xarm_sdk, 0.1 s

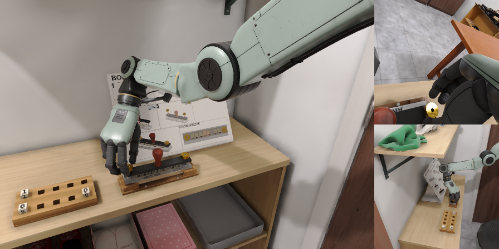R 477 411 73, 2 0 -100, -93 38 -2, 35, tips 20 28 148, 31 82 150, 8 83 150, -13 48 80. Camera -139 291 508, 89 -6 -45, -6 -100 3
arm.set_servo_cartesian([477.3, 411.3, 73.3, -179.0, 0.3, -112.1])
arm.set_gripper_position(257)
arm.move_thumb(19.6, 28.5, 148.4)
arm.move_index(30.7, 81.8, 150.2)
arm.move_middle(8.0, 83.0, 149.6)
arm.move_ring(-13.3, 48.3, 80.1)

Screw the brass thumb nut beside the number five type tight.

arm.set_servo_cartesian([477.3, 411.4, 71.6, -179.0, 0.3, -110.1])
arm.set_gripper_position(146)
arm.move_thumb(20.6, 39.8, 146.4)
arm.move_index(29.7, 75.7, 149.1)
arm.move_middle(8.0, 77.3, 148.5)
arm.move_ring(-13.3, 48.3, 76.1)
